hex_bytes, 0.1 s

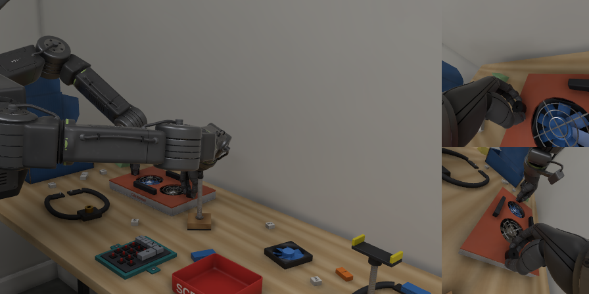R -68 588 1384, -1 100 0, -52 0 86, 18, tips 13 24 104, 20 54 105, 5 55 105, -9 36 47, -18 35 43. L -242 587 1545, 0 100 0, 20 0 -98, 18, tips 12 -24 104, 20 -54 106, 5 -54 105, -8 -35 47, -18 -35 43. Base. Camera 629, 1 31 95, 100 -3 0

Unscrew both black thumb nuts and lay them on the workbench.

7EC7FD7FD800800800F3C7F87E780F8008008008008008008008008008008008008018147FF801806821F6880382180D800800800800800800800800800800800800800800800
